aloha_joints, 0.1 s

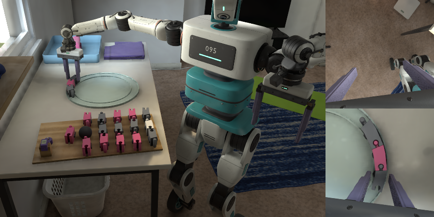R joints 75 91 -93 46 -77 77 -73, 254 -777 50, 1 0 -100, 44 -90 0, 50. L joints 2 119 15 122 123 -89 35, 319 353 276, 0 0 -100, 0 -100 0, 128. Torso joints 372. Base. Camera 1151 555 821, -67 -52 -53, -63 78 3
[0.042, 2.070, 0.269, 2.127, 2.154, -1.550, 0.609, 1.00, 1.314, 1.590, -1.631, 0.807, -1.338, 1.342, -1.267, 0.39, 0.372, 0.000, 0.000, 0.000]

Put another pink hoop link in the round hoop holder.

[0.041, 2.070, 0.269, 2.127, 2.154, -1.550, 0.609, 1.00, 1.368, 1.668, -1.537, 0.976, -1.454, 1.438, -1.174, 0.39, 0.372, 0.000, 0.000, 0.000]
